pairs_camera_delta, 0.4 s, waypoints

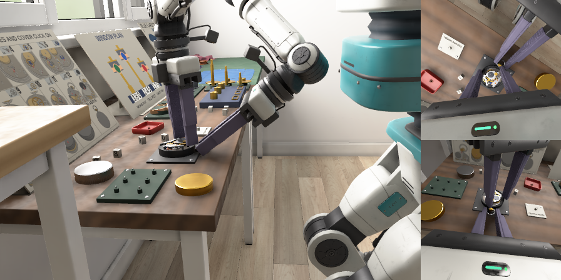R -11 11 790, -74 59 33, 16 -31 94, 24. L -53 -9 808, 11 94 32, 48 23 -84, 52. Base. Camera 272, -6 -95 -31

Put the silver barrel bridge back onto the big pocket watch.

R: position x=+0 y=+0 z=+0 rotation rx=-0.1 ry=+0.0 rz=+0.0 grip=-10 | L: position x=-1 y=-10 z=-4 | base forward=+0 left=+0 turn_left=+0.0
